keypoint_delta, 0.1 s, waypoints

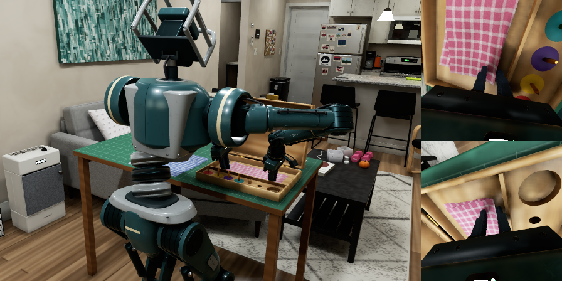R 277 565 1306, 2 96 28, -53 25 -81, 22. L 87 565 1419, 25 96 14, -47 25 -85, 22. Base. Camera 594, 1 29 96, 100 -3 0

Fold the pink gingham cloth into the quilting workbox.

R498482502500501499500501499 L499482501500499499499499499 B500500500
